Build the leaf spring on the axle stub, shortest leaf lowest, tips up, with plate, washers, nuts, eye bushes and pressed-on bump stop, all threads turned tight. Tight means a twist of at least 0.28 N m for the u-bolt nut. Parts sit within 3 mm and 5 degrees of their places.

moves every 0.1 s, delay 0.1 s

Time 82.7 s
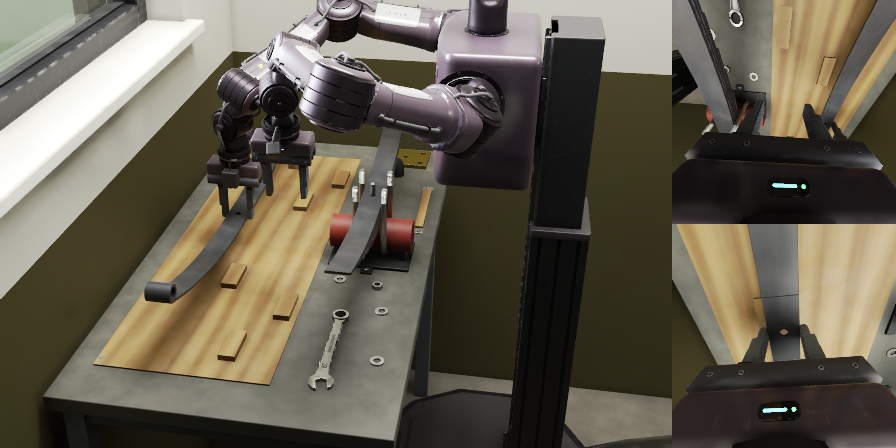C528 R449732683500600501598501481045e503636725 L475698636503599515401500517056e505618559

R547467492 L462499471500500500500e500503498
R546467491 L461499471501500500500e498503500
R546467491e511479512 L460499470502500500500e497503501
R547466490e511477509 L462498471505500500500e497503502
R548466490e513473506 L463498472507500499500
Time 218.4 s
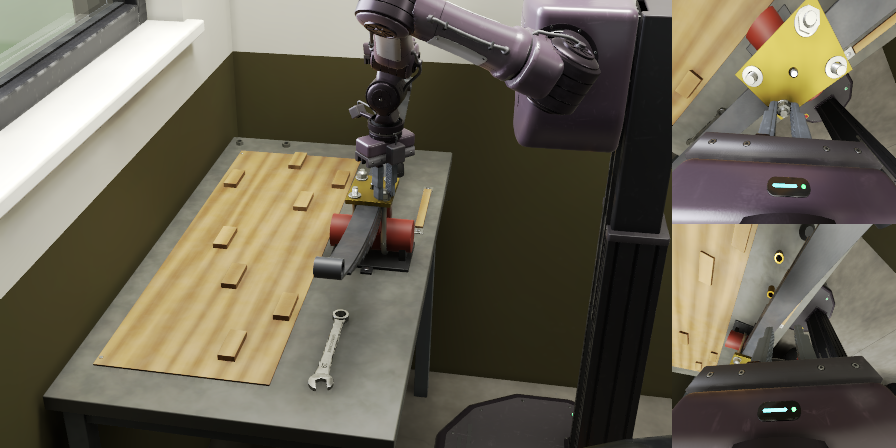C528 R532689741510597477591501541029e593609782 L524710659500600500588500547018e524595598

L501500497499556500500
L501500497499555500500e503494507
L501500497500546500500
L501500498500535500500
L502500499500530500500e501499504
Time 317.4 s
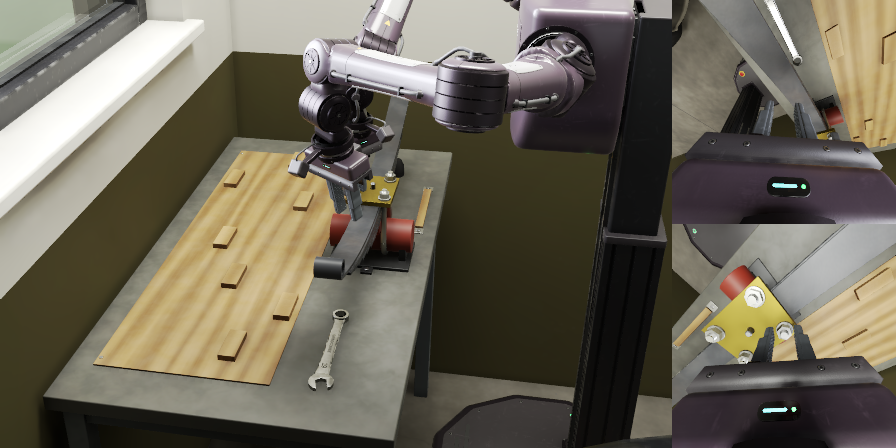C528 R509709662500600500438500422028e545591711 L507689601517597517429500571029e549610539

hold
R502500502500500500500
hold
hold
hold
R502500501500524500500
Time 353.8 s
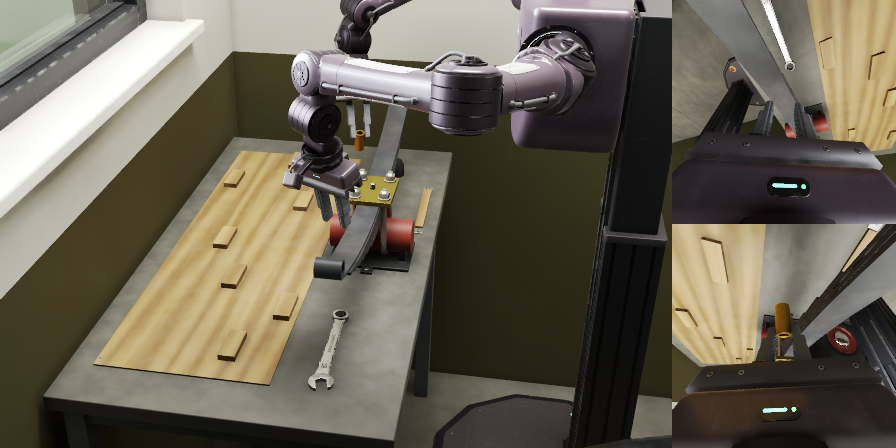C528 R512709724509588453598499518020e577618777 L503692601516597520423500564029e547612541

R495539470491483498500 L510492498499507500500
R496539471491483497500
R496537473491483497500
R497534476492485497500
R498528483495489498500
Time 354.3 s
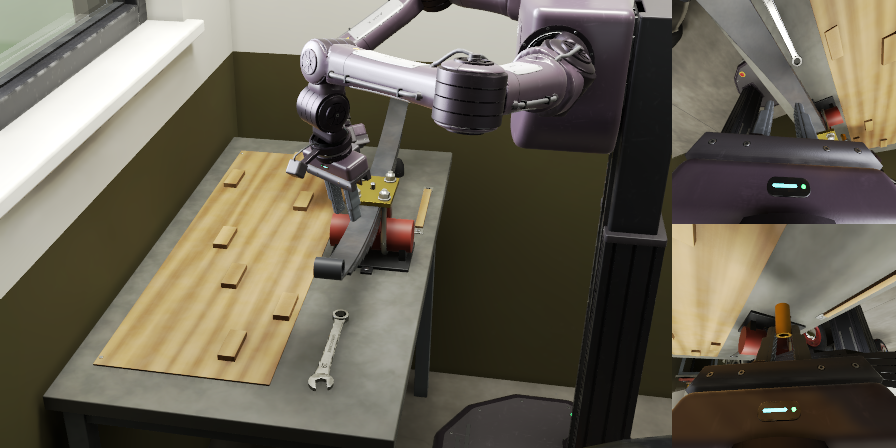C528 R510731709531577445587499549020e554629760 L506689601518597517429500571029e549612540

R500520490497493499500
R501510496
hold
L502499501
hold
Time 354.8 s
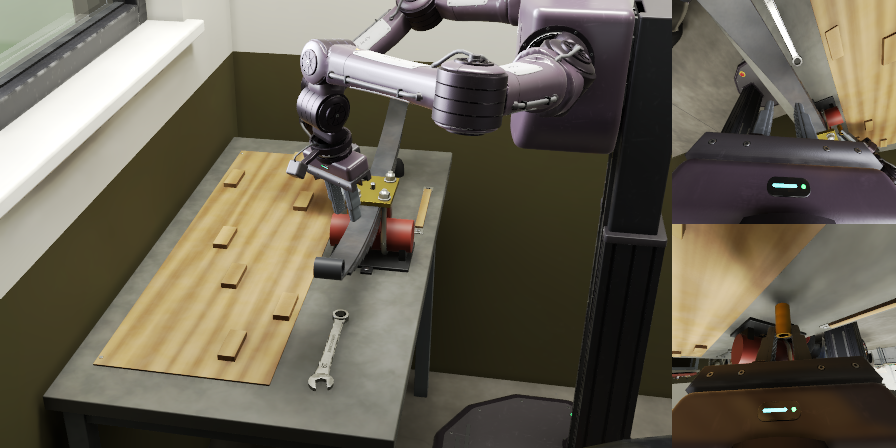C528 R509739704538574445583500556020e547637748 L506689600518597517429500571029e549612540

hold
hold
R502499501
R502499502
hold
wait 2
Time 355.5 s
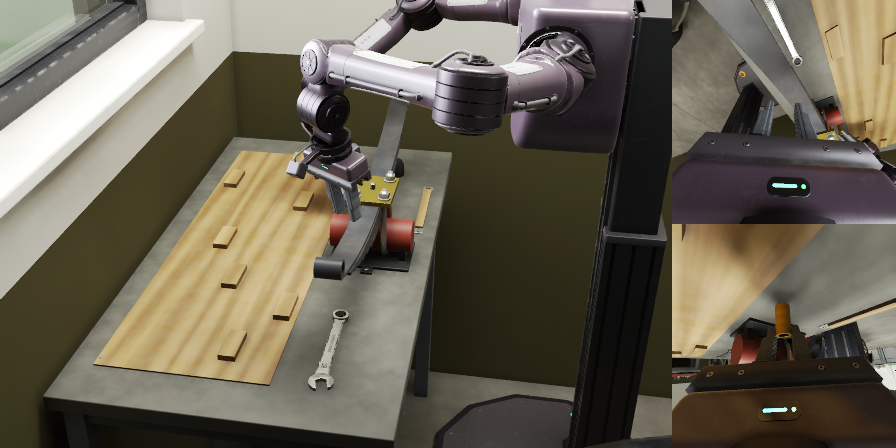C528 R509739705538574445583500556020e547637748 L506689600518597517429500571029e549612540

R502502500
R502505500
R502506500
R501505500500500500513
hold
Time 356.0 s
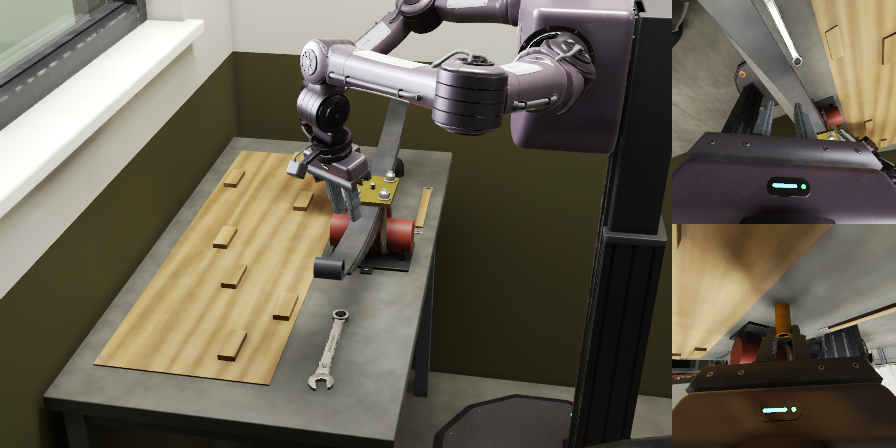C528 R509741705538574445583500556020e547638748 L506689600518597517429500571029e549612540

hold
hold
hold
hold
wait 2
R503488504501498501500 L499504513501501500500e490494509
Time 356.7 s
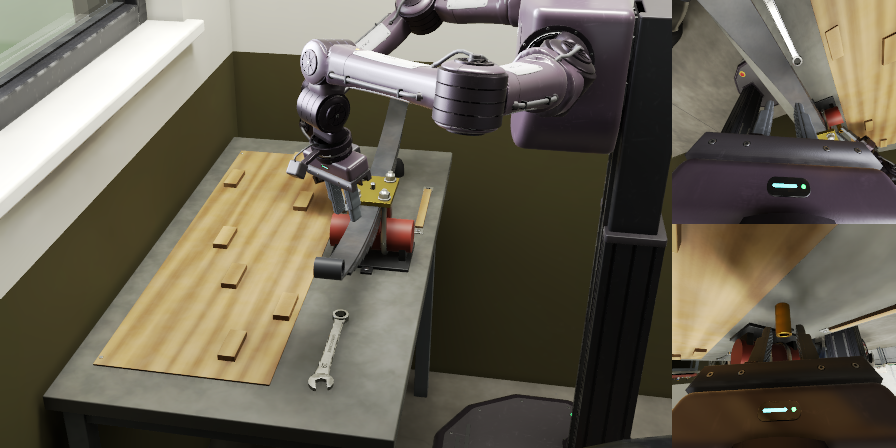C528 R509741705538574445583500556033e547638747 L506689600518597517429500571029e549612540

R505478510502496502500 L497509527501502500500
R508480527505489505500 L496513538501502499500
R514488543507483507500e502483505 L494515545501502499503
R515492550508482507500e504491507 L493517548501502499500
R516495551507483506500e506495509 L493517549501502499500
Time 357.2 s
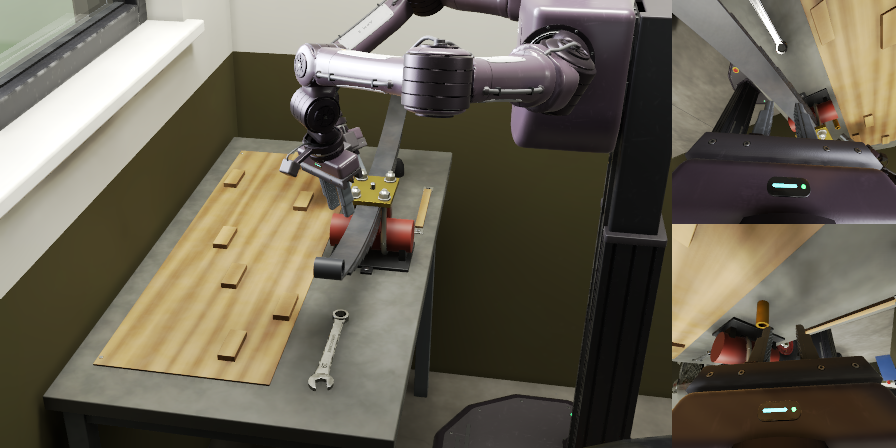C528 R513733718540582459571501571033e548629751 L503696618520596518432500573029e538609549

R517496551506485506500e509493513 L494517548501502499500
R517497550505487506500e512495515 L494517548502502499504
R516498548504490505500 L493517548
R515498544503492503500 L493518548501501500500
R513498534502495502500 L494518547502502499500
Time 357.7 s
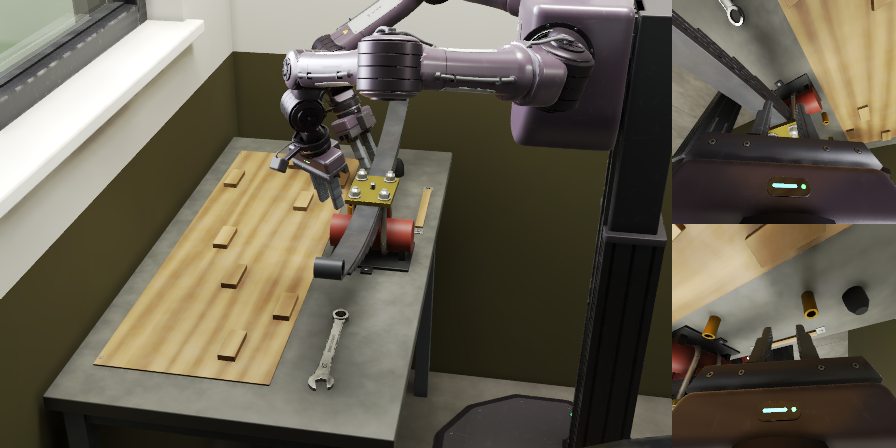C528 R520732746539589476551501586033e555625761 L498706645523595519434501575033e523612570

R510498523501497501500 L495517547502502499500
R506498511 L498518547502502499500
L501519547502502499500
R502499499 L504519546501502499500
L507519546501502499500
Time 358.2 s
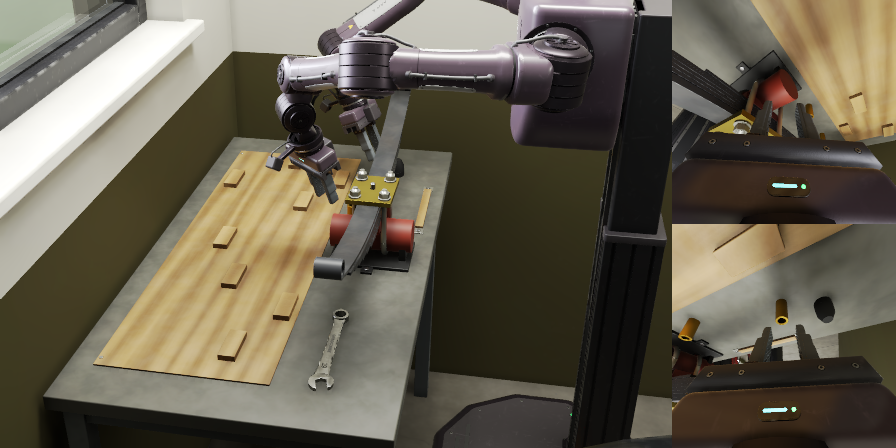C528 R523732755538590479548500588033e558623764 L495717671527594521437501578033e516621595

L510520545502503499500
L513520544503504498500
L516519542503505497500
L519517538503506497500e515516546
L518513529503506497500
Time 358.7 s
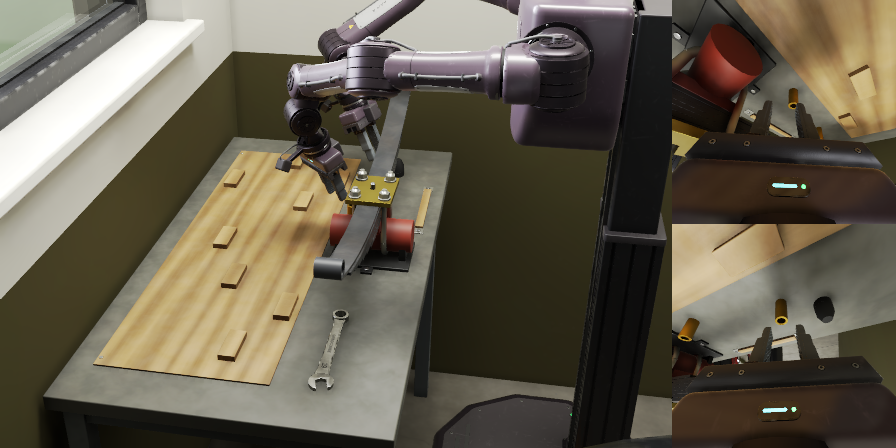C528 R523732755538590479548500588033e558623764 L501728697533592522444501583033e519631621

L514509520503505497500
L508504509
hold
L501499498
hold
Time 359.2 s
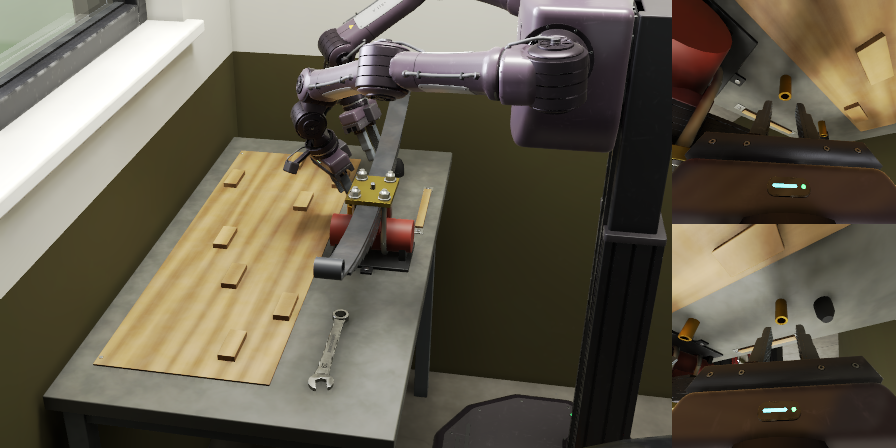C528 R523732755538590479548500588033e559624764 L506731705537590523449500586033e523635632

R501499499 L502499498
hold
R501499498
hold
hold
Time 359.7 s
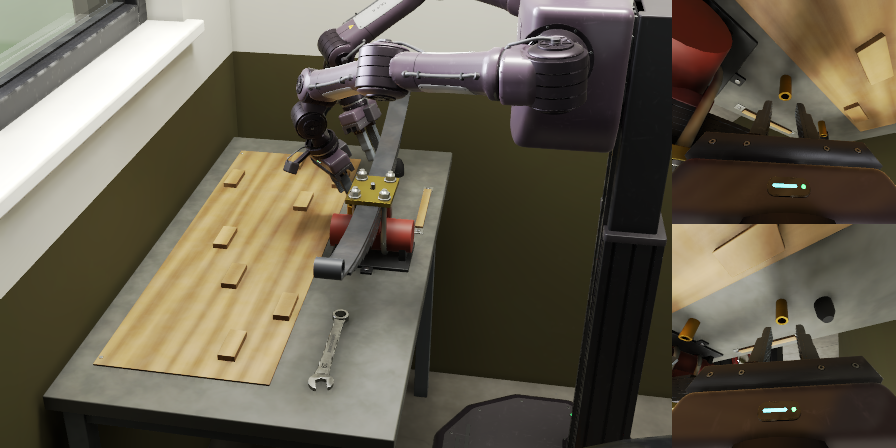C528 R523732755538590479548500588033e558624764 L506731705537590523448500586033e523635632

hold
L504508501
L506516503
L508519503
L508516503
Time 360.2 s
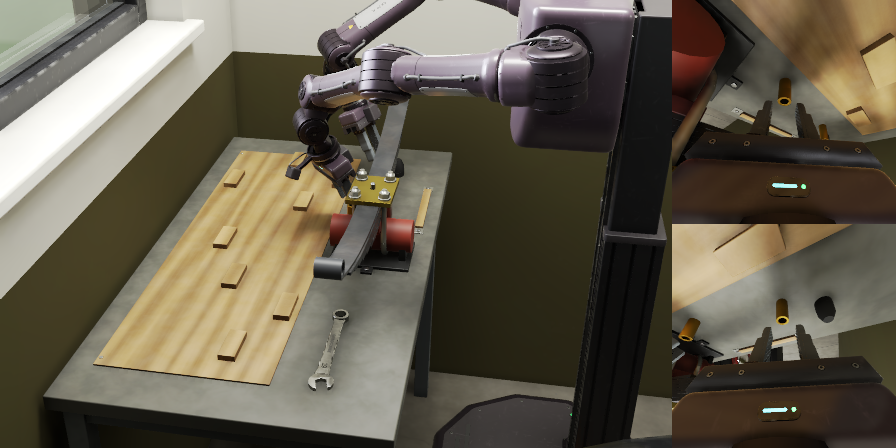C528 R523732755538590479548500588033e558624764 L507736706537590523448500586033e524638634

L507513501
L506509500
L503504499
hold
hold
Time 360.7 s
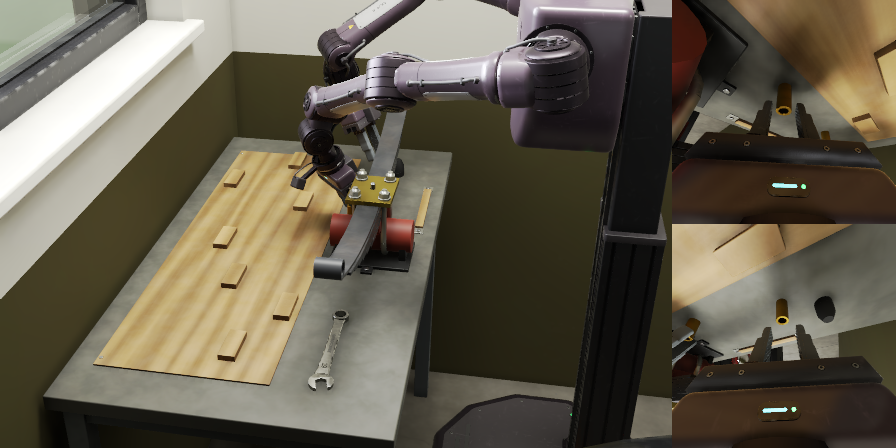C528 R523732755538590479548500588033e558624764 L509742707537590523448500586033e527642637

L502499498500500500467
hold
hold
hold
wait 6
L502499496
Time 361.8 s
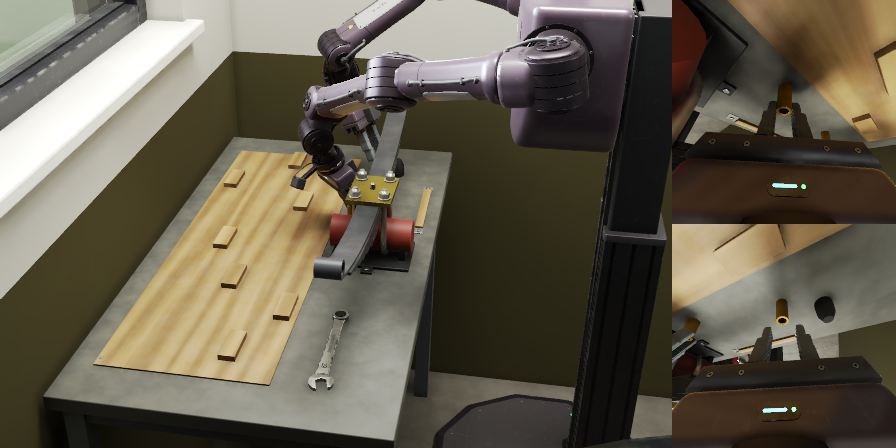C528 R523732755538590479548500588033e558624764 L509742707537590523448500586021e527642637

hold
hold
hold
R504507496
R506515493e498516499
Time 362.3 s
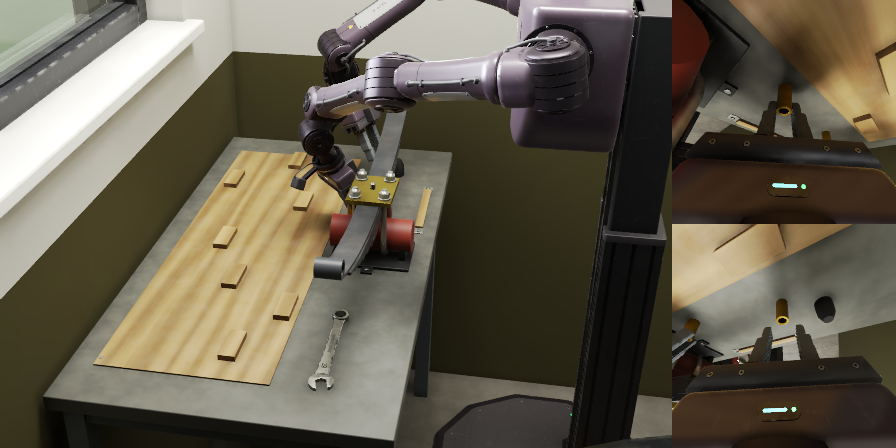C528 R523732755538590479548500588033e558624764 L509742707537590523449500586021e526642636

R508518493
R508516495
R506513495
R505509496
R503504497
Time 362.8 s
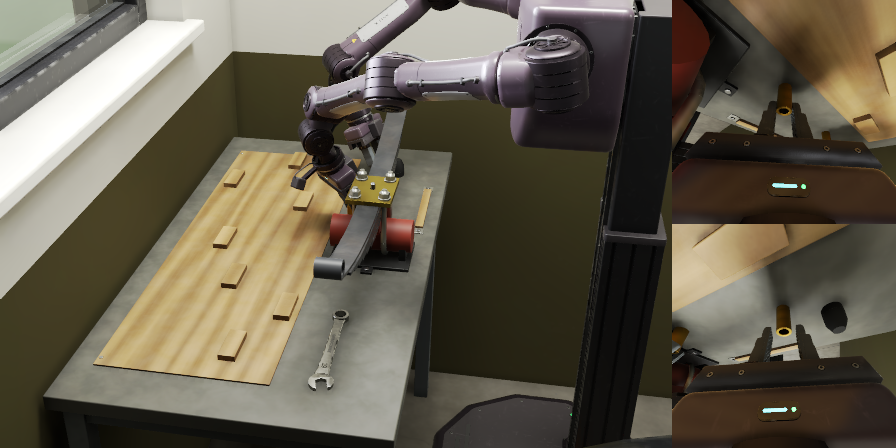C528 R526741752539590479548500588033e559630765 L509742707537590522448500586021e527642637

hold
hold
R502499499500500500466
hold
R501499499
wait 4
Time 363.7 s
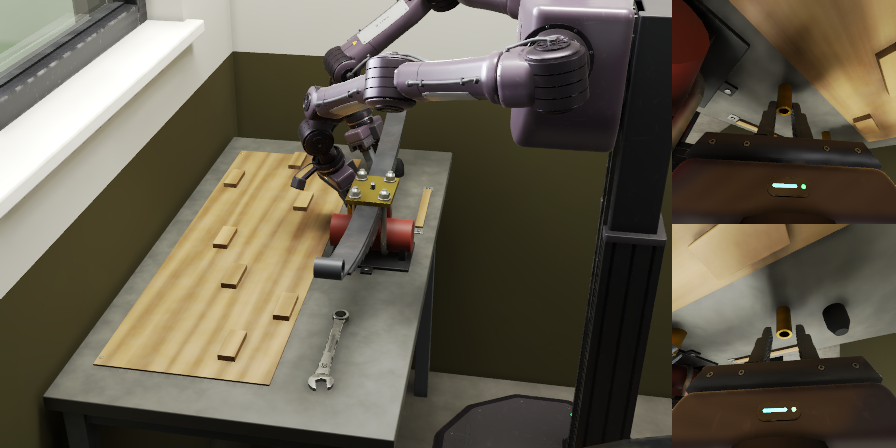C528 R527742752538590479548500588033e559631765 L509742707537590522448500586021e527642637

hold
hold
hold
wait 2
R499489500 L499489496
R496479502 L496479494
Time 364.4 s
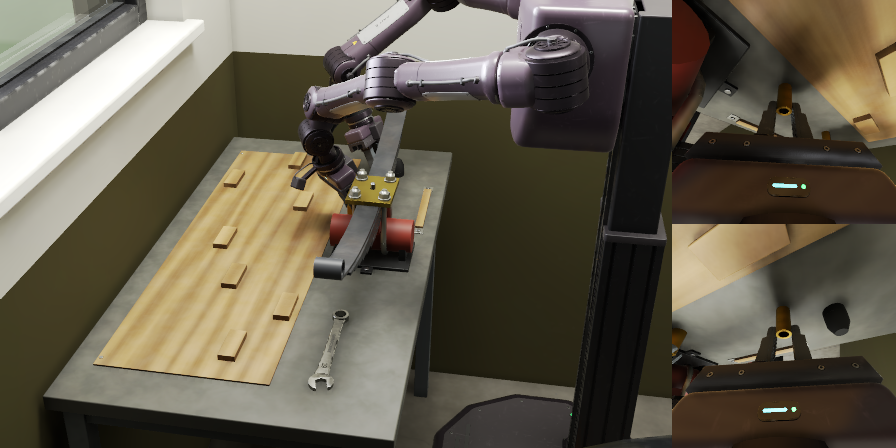C528 R527742752539590479548500588021e559631765 L509742707537590522449500586021e527642637

R492472504501500502500 L491472489499501502500
R490469507503499505500 L488471482497503505500
R486466513507498514500 L483473470493508513500
R485465517511496522500 L479477458489513520500
R485464519512495527500e549485528 L479478451489513523500
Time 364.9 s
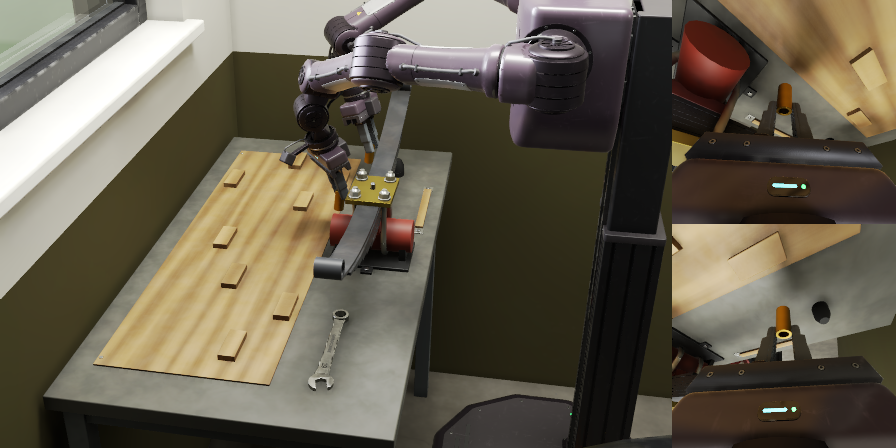C528 R520726757525596486546501589021e565621770 L501728697525596513456500590021e521630629

R486464519513495529500 L479480449490512522500e495462477
R487465518512495529500 L479482448493511520500e497465475
R488465519512494529500e561513518 L480483448495510519500
R490466520511495530500 L481484448496509518500
R494466521510495530500 L482485448497509518500
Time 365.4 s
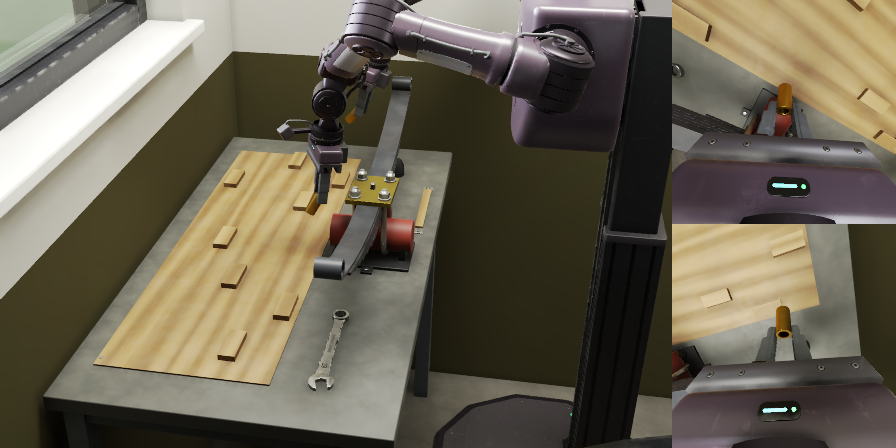C528 R512707768470595507535503594021e597619784 L490718669487599496476501597021e519609613

R495464521510495531500 L483484450498509518500e500490456
R498463521509495531500 L483484450498508518500e500502448
R500463521508495530500 L482484449497508517500e502510444
R500463521507495528500 L481483448497508517500e507512442
R501470517506496523500 L481484449497508518500e514514437
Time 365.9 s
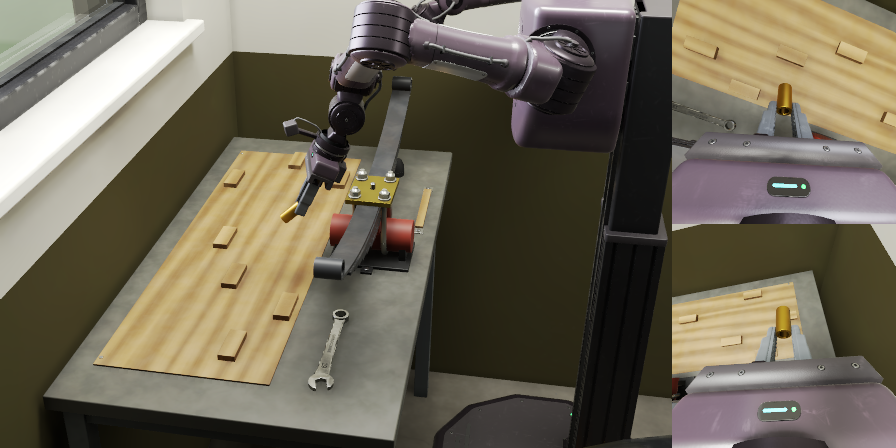C528 R510688780423562515523506597021e635634782 L481709641455589495492501600021e520605586

R502478512505497517500 L482484451498509518500e522521433
R501487506503499509500 L483483451498509518500e532528429
R501495501 L483482450498508518500e545527429
L483483451498508517500e555519437
L485484454498508516500
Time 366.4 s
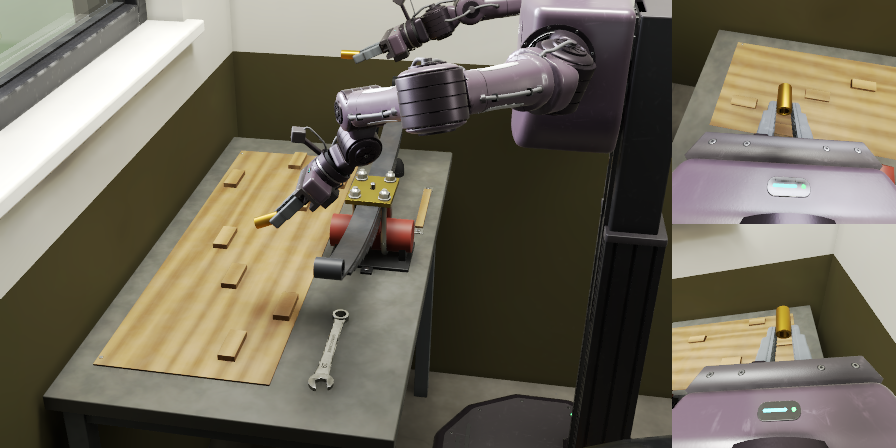C528 R510680784412544515519505598021e647639776 L472700614428569501507506600021e537616549

L488483456498507516500
L489481455498507515500
L492478453498506514500
Re498499502 L496477450498505512500e560518483
L501477450498504508500e554509490
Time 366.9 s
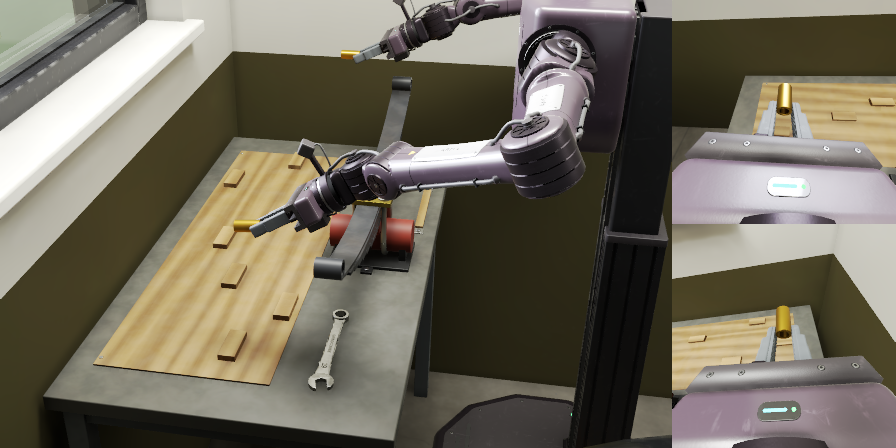C528 R510680784412544515519505598021e647639776 L466691589413548508516513598021e572629528

R501499500500500501500 L506476450498502505500e551505495
R501499500 L508478460
L508484471
L505490483
L502496493
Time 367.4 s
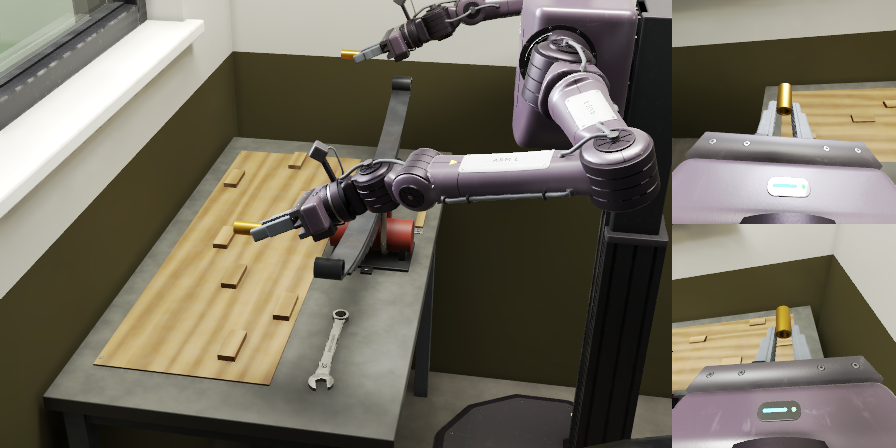C528 R510680784411544515519505598021e647639776 L470680568410543510518516597021e597632526

hold
hold
hold
hold
L501499501
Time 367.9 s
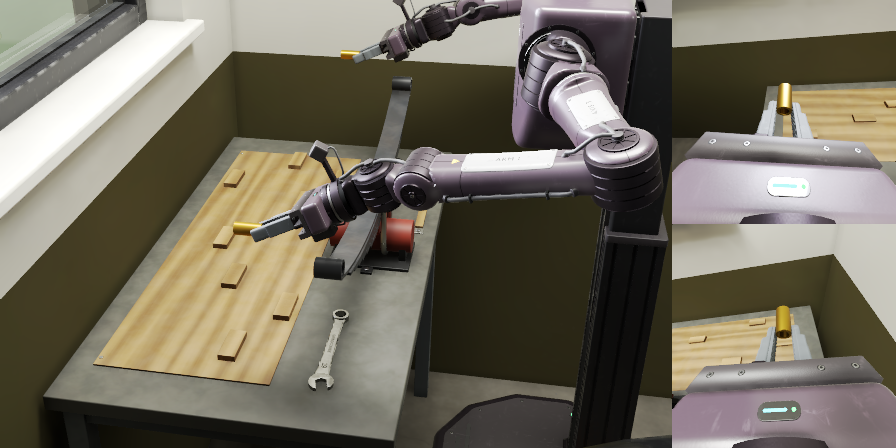C528 R510680784411544515519505598021e647639776 L470680567410543510518516597021e598632526

L501499502
hold
hold
hold
B496500500
B485500500
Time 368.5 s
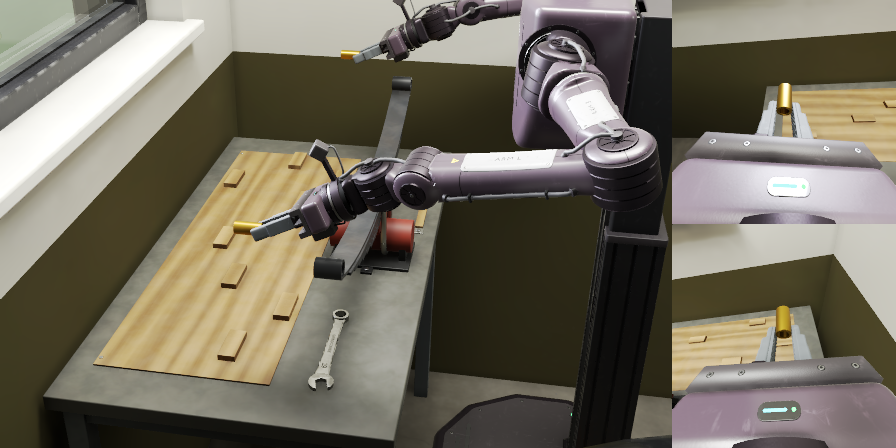C528 R510680784411544515519505598021e647639776 L470680568410543510518516597021e598632526

B470501500
B457501500
B447502499
B442502499
B441502500
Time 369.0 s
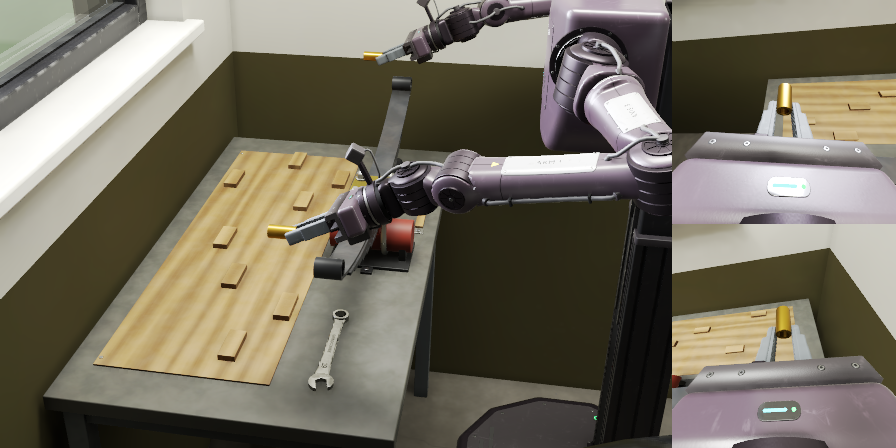C528 R527680781411544515519505598021e666639771 L487680564410543510518516597021e617632522

L496501501500501500500 B444501500
L496501501 B452501500
B462501500
B475501500
B489500500
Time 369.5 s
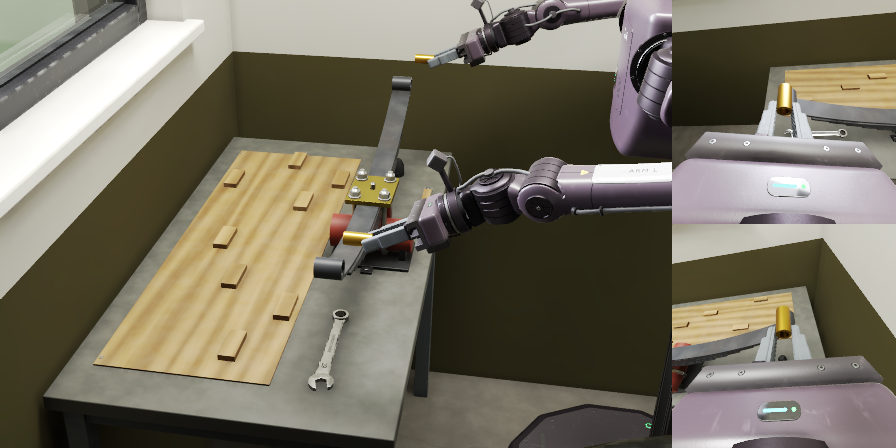C528 R556679775411543515519505598021e692639766 L515680558410543511519516597021e642632516

hold
hold
hold
hold
hold
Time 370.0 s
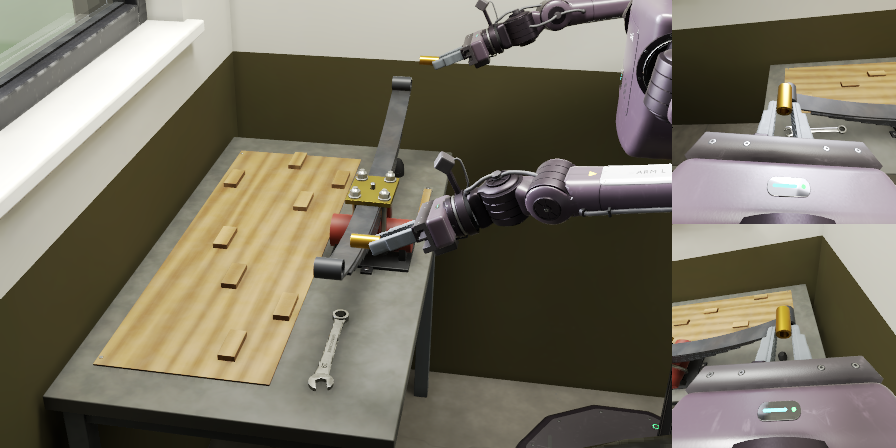C528 R556680774411544515519505598021e694639766 L516680558411543511519516597021e645632515

hold
hold
hold
hold
L501508500
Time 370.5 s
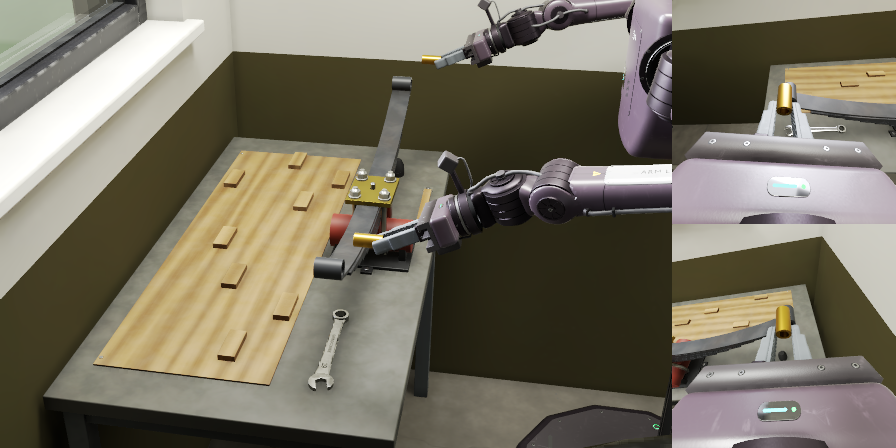C528 R558680774411544515519505598021e695639766 L517680558410543511519516597021e645632515

L502518501
L502525502
L502528502
L501524502
L501517501
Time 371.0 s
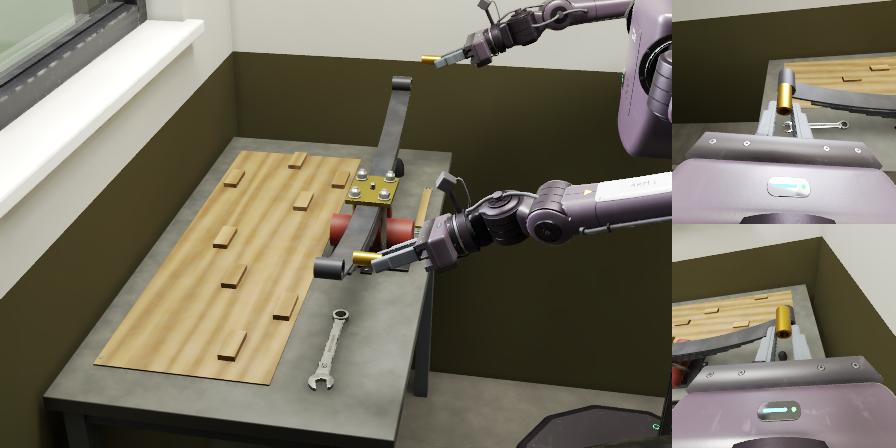C528 R558680774411544515519505598021e695639766 L517690559410543511519516597021e641631515

L501509501
L502502500
hold
hold
L500499500
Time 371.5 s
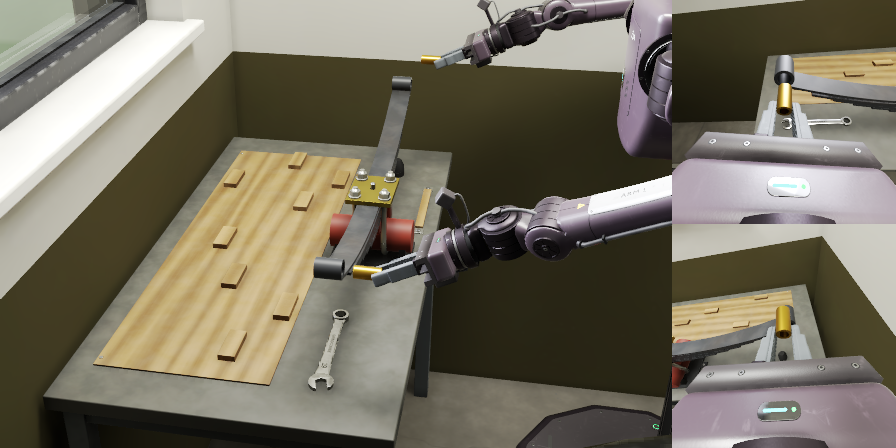C528 R558680774411544515519505598021e695639765 L517695559410543511519516597021e637630515

L498498500
L496498500
L495498500
L495498501
L496498501
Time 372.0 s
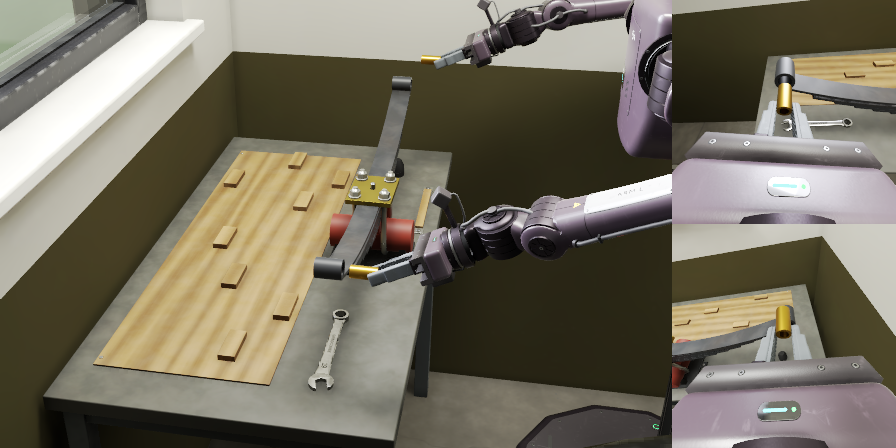C528 R558680774411544515519505598021e695639766 L515695559410543511519516597021e636630515

L496498500
L496499500
L497499500
L498499500
L498499501
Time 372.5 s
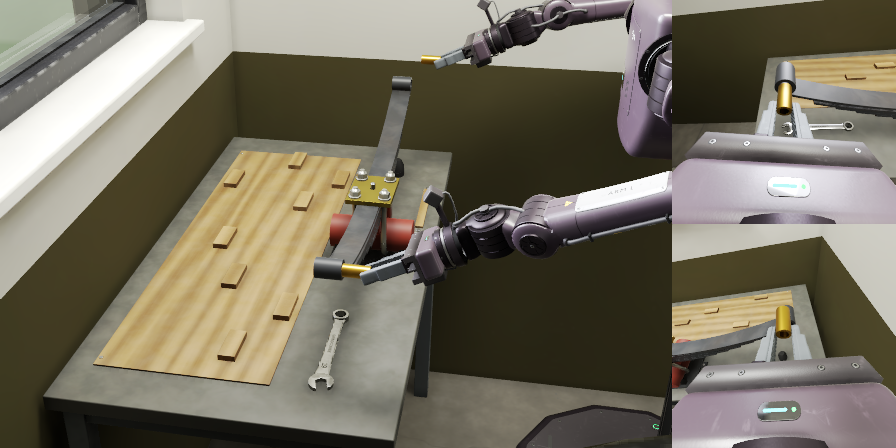C528 R558680774411544515519505598021e695639765 L512695559410543511519516597021e633630515

L497499501
L496499501
L496499501
L496499501
L496499501
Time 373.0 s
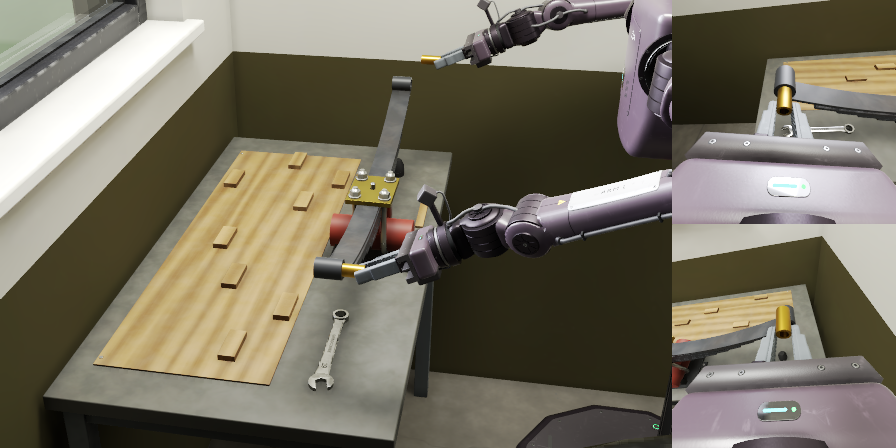C528 R558680774411544515519505598021e695639765 L510695560410543511519516597021e630630515

L496499501
L495499501
L495499501
L496499501
L497499501
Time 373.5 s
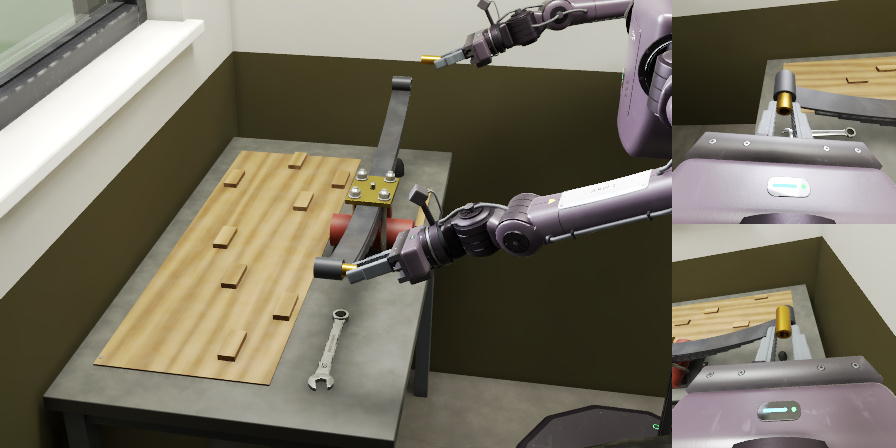C528 R558680774411544515519505598021e695639765 L507695560410543511519516597021e627630516

hold
L500499500
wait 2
L501499499500500500510
L501499499500500500508
hold
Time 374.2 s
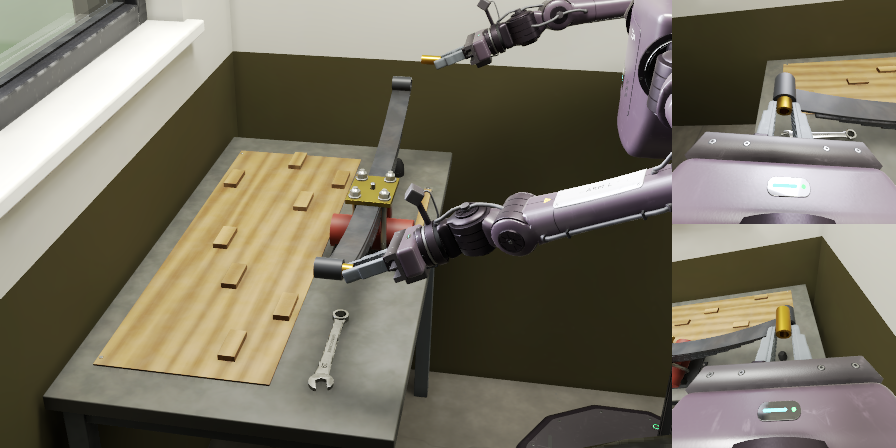C528 R558680774411544515519505598021e695639765 L506695561410543511519516597021e626630516

hold
hold
hold
hold
hold
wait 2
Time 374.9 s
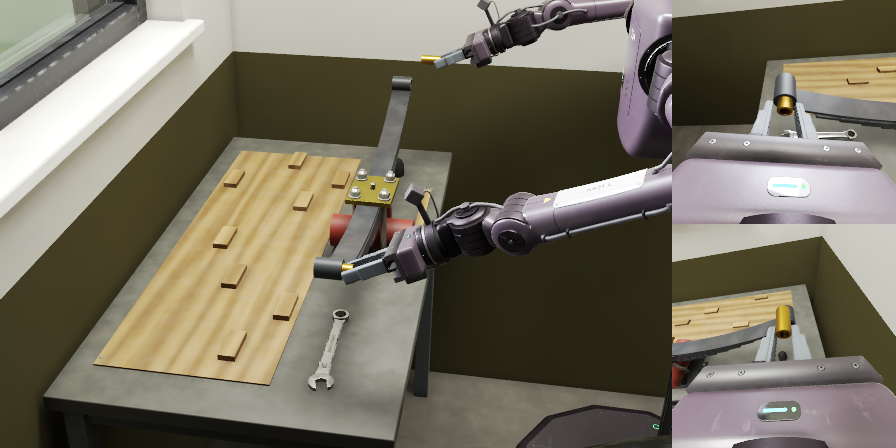C528 R558680774411544515519505598021e695639765 L506695561410543511519516597029e626630516

hold
L507499499
L512499498
L513499497
L510499498
